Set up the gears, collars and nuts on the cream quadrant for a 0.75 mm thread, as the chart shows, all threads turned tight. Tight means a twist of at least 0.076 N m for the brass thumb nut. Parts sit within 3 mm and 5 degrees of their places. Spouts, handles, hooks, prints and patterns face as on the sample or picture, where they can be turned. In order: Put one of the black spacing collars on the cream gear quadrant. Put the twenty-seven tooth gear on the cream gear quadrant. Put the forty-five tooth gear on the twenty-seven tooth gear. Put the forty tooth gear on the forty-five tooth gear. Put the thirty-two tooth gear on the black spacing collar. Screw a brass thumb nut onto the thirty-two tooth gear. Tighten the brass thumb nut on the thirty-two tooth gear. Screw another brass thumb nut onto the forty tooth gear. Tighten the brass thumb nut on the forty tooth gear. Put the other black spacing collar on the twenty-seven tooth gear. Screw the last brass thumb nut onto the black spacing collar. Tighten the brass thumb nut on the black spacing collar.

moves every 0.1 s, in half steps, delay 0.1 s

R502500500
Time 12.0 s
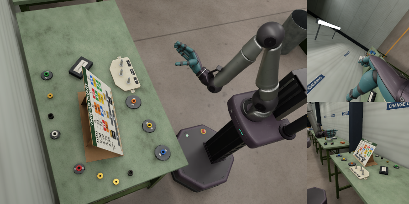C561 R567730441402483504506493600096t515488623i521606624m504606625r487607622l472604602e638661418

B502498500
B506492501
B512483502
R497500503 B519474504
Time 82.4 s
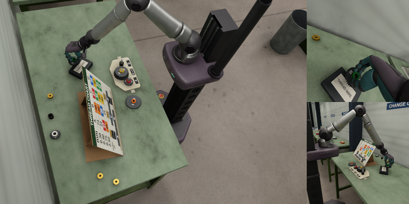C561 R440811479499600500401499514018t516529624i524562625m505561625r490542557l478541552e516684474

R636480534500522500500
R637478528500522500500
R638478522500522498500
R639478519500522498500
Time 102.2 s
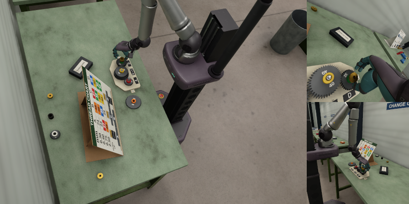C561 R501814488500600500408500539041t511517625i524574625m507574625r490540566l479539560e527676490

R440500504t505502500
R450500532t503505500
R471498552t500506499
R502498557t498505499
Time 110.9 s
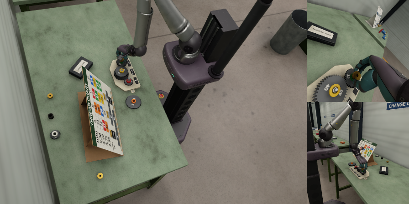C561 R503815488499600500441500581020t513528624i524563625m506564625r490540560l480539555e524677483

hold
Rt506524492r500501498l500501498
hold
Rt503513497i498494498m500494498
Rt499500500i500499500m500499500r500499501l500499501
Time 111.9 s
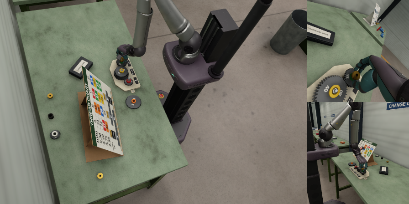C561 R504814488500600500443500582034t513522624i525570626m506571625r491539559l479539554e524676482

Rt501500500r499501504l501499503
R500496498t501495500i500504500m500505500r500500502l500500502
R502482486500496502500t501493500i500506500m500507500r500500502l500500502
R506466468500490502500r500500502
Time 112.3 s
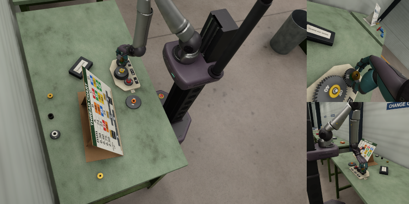C561 R504814487500600500443500582043t515518624i524576626m506576625r490540563l479538557e524676482

R512456433500480500500t500497500l500500501
R516458399500472500500r500500502l500501501
R518464373500464500500
R520470361500462500500e517482436
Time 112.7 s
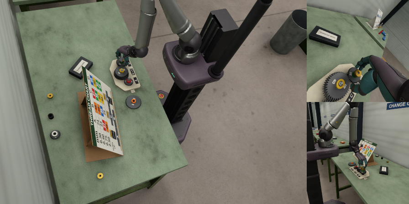C561 R505808476500600500434500575051t515514624i524579626m506580625r490540566l478539559e529670474

R519474359500460500500
R521478359500460500500
R519480359500460500500
R519482357498460500500
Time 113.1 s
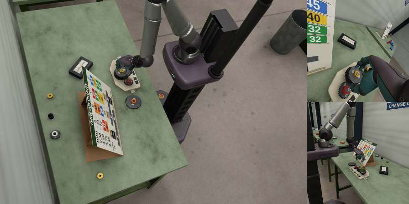C561 R508804453499600500419499558051t515514624i524579626m506580625r490540566l478539559e531668463

R519482357498460500500
R519484357498462500500e504504446
R521484358500462500500e501510447
R519486357500462500500
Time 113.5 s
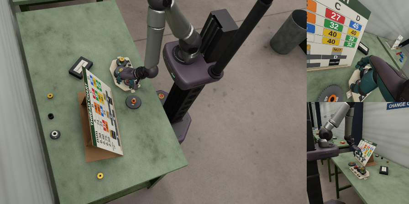C561 R511801429499600500408500539051t515514624i524579626m506580625r490540566l478539559e532668453

R519486357500462500500
R519488357498462500500
R519490357498464500500
R517490357498464500500
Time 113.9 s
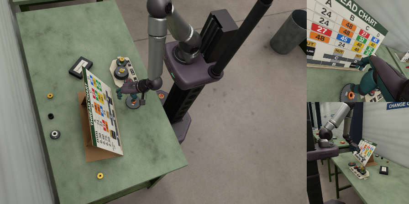C561 R514799406500600500402500519051t515514624i524579626m506580625r490540566l478539559e532671444

R517492357498466500500
R517494359500468500500
R515496356498470500500
R513498358500470500500e488544439
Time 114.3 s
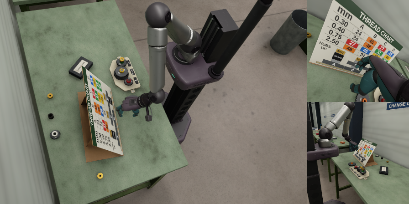C561 R516798382500600500400500500051t515514624i524579626m506580625r490540566l478539559e532676435

R511500358498472500500e488550439
R509504357498474500500e491556435
R505508359498478502500e496560430
R498510360498482502500
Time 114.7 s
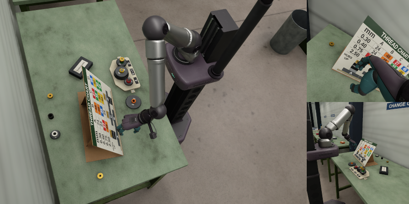C561 R518798358500600500401500484051t515514624i524579626m506580625r490540566l478539559e530685424

R486514359498484502500
R473516363498488500500
R452520372498490500500
R433524383
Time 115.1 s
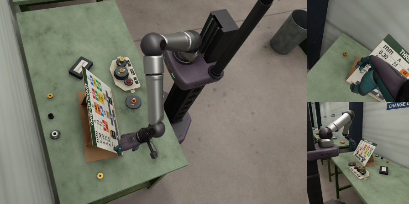C561 R515801335500600500403500475051t515514624i524579626m506580625r490540566l478539559e530697413

R412536403498496502500
R398548423498496502500
R389564450
R394574469498496502500
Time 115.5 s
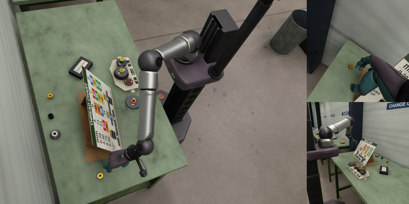C561 R502807318500600500404500473051t515514624i524579626m506580625r490540566l478539559e529713405

R415574487
R442566496
R467544502
hold
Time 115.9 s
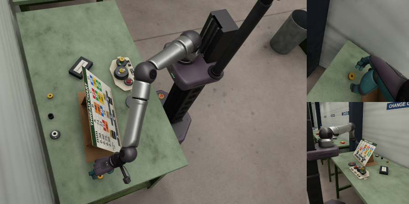C561 R488819315500600500404500471051t515514624i524579626m506580625r490540566l478539559e527726403

R495504503500500500500
hold
hold
hold
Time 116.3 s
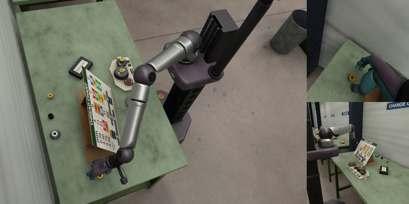C561 R487821315500600500404500471051t515514624i524579626m506580625r490540566l478539559e527727403

hold
hold
R501498504
hold
R501496506
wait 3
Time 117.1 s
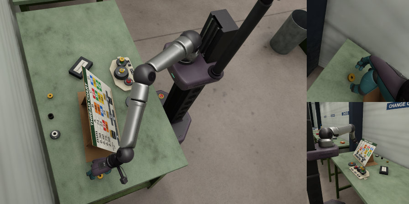C561 R487821315500600500404500471051t515514624i524579626m506580625r490540566l478539559e527727404

R502498502
hold
R502506502t500505500i500495500m500495500
R502518502
R502530502500498500500t500505500i500494500m500495500
R500532502t500504500i500494500m501495500
R500530502t500504500i500494500m501495500
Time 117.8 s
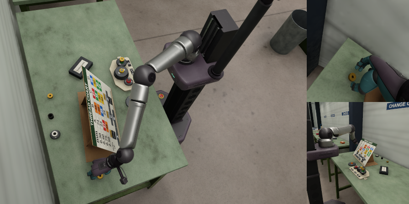C561 R487824315500600500404500471040t515519624i524574626m506574625r490540566l478539559e527730403

R501528504i500494500m500495500
R502522502t500504500i500494500m500495500
R502514502t500504500i500494500m500495500
R502508502t500504500i500494500m500495500
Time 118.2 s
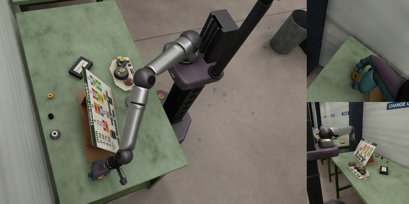C561 R487829315500600500405500470029t515523624i524566626m506568625r490540566l478539559e528733402

R501504504t500504500i500494500m500495500
Rt500499500i500499500m500495500
Rt500504499i499497499m500499499
Rt501512497i499494498m500496498r500501498l501500499
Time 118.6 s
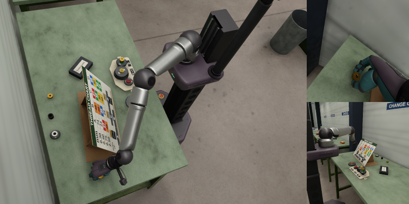C561 R487829315500600500405500470024t515523625i524562626m507563626r490540566l478539559e528733402

R502500502t502520495i499491497m499494497r500500497l501500497
Rt502515497i499492498m499495498r500500497
Rm500494498r500500497l501500497
R502494502t502516496i498491497m500493498r500500497
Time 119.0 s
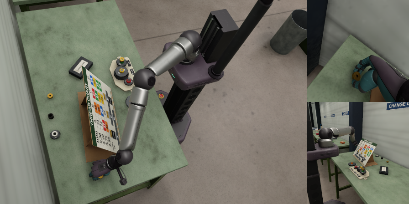C561 R487830315500600500405500470022t515526624i524561626m506563625r490540563l479539557e528733402

R508474503t502518495i498490496m500492497r500500497l500500498
R516450503t502520494i498489496r500500497l500500498
R541420507l500500498
R569406512r500501497l500501498
